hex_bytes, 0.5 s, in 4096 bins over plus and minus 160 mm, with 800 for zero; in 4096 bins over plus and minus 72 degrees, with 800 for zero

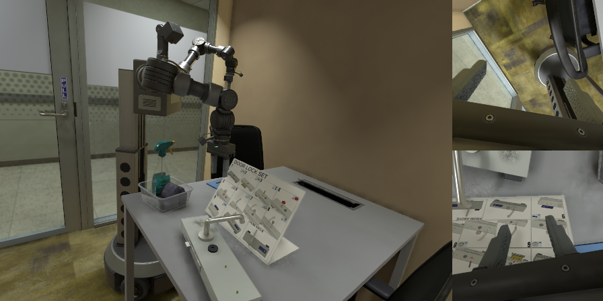R 8 327 874, 5 100 -2, -74 5 67, 50. L 22 30 1853, 0 100 0, -4 0 -100, 110. Base. Camera 1313, 3 26 97, 99 -10 0

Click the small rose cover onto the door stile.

38EAE75F18328165C48C1800800800800800800000800800800
